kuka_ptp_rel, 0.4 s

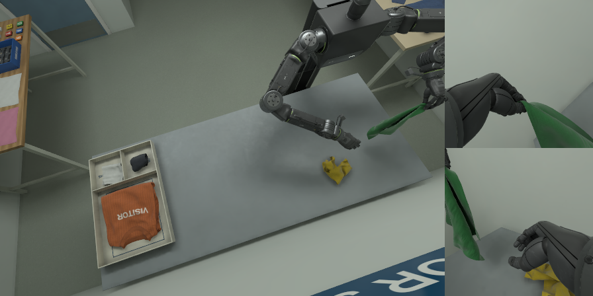R joints 65 52 -88 107 76 -14 47, 508 -49 200, -12 72 -68, 94 30 15, 20, tips 13 23 104, 17 55 105, 4 55 105, -10 57 102, -23 58 92. L joints 105 67 -100 139 32 -65 80, 504 179 382, 49 -7 -87, -86 12 -50, 0, tips 12 -32 106, 17 -42 105, 4 -40 106, -11 -38 102, -23 -40 92. Torso joints 798. Base. Camera 731 -743 1187, -36 3 -93, 27 96 -7

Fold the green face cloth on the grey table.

R: PTP_REL {A1 -14.27, A2 -8.44, A3 13.27, A4 -2.79, A5 -17.75, A6 -0.97, A7 18.89}
R: GRIP(19.7)
